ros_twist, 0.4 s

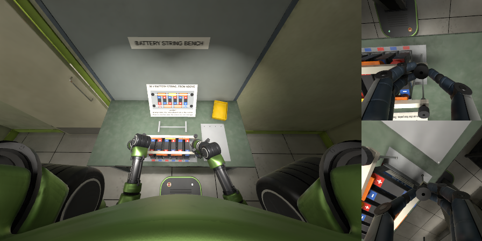R 324 -108 1010, 0 0 -100, -77 -63 0, 20, tips 0 -17 144, 12 19 145, -12 20 147. L 330 272 1011, 0 0 -100, 16 99 0, 20, tips 0 20 144, 12 -18 146, -12 -16 146. Base. Head 0 60. Camera 99 -1 1834, 50 0 -87, 0 -100 0

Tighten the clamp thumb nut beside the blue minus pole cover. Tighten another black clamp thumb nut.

right_twist: {linear: {x: 0.001, y: -0.001, z: 0.000}, angular: {x: 0.00, y: 0.00, z: 0.00}}
right_gripper: {position: 0.005}
right_thumb: {thumb_x: 0.000, thumb_y: 0.000, thumb_z: 0.000}
right_index: {index_x: 0.000, index_y: 0.000, index_z: 0.000}
right_middle: {middle_x: 0.000, middle_y: 0.000, middle_z: 0.000}
left_twist: {linear: {x: 0.001, y: -0.003, z: 0.001}, angular: {x: -0.01, y: 0.02, z: -1.88}}
left_gripper: {position: 0.000}
left_thumb: {thumb_x: 0.000, thumb_y: -0.002, thumb_z: -0.001}
left_index: {index_x: 0.000, index_y: 0.010, index_z: -0.005}
left_middle: {middle_x: 0.000, middle_y: -0.002, middle_z: 0.002}
cmd_vel: {linear: {x: 0.000, y: 0.000}, angular: {z: 0.000}}
head: {pan: 0.00, tilt: 0.00}
